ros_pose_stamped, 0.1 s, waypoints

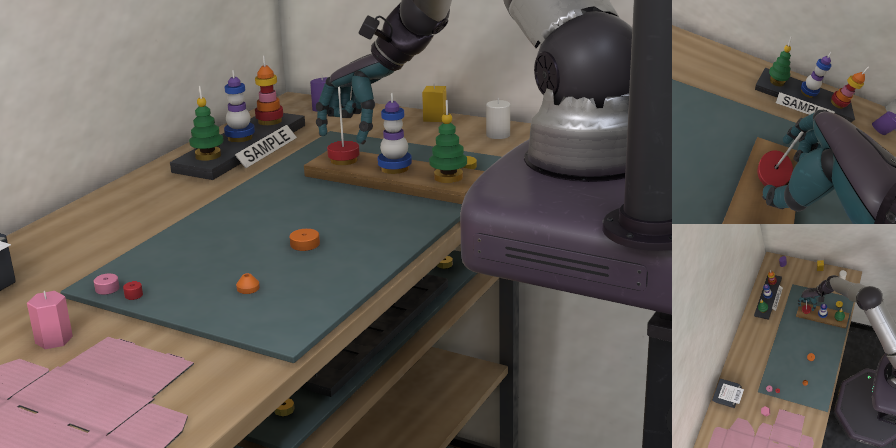R 581 -293 919, 3 32 -95, 100 -9 0, 41, tips 15 8 124, 15 85 126, 6 43 74, -10 40 66, -21 39 59. Base. Camera -330 1080 1504, 51 -75 -41, -84 -54 -7
pose: {position: {x: 0.5809, y: -0.2930, z: 0.9194}, orientation: {x: -0.730, y: -0.664, z: -0.120, w: 0.109}}
gripper: {position: 0.0411}
thumb: {thumb_x: 0.0153, thumb_y: 0.0084, thumb_z: 0.1241}
index: {index_x: 0.0150, index_y: 0.0855, index_z: 0.1255}
middle: {middle_x: 0.0062, middle_y: 0.0435, middle_z: 0.0740}
ring: {ring_x: -0.0098, ring_y: 0.0402, ring_z: 0.0656}
little: {little_x: -0.0212, little_y: 0.0389, little_z: 0.0594}
base: {forward: 0.0000, left: 0.0000, turn_left: 0.000}

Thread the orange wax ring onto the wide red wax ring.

pose: {position: {x: 0.5795, y: -0.2894, z: 0.9735}, orientation: {x: -0.730, y: -0.664, z: -0.118, w: 0.107}}
gripper: {position: 0.0343}
thumb: {thumb_x: 0.0153, thumb_y: 0.0134, thumb_z: 0.1240}
index: {index_x: 0.0150, index_y: 0.0815, index_z: 0.1255}
middle: {middle_x: 0.0063, middle_y: 0.0438, middle_z: 0.0733}
ring: {ring_x: -0.0099, ring_y: 0.0402, ring_z: 0.0657}
little: {little_x: -0.0209, little_y: 0.0389, little_z: 0.0594}
base: {forward: 0.0003, left: 0.0001, turn_left: 0.001}
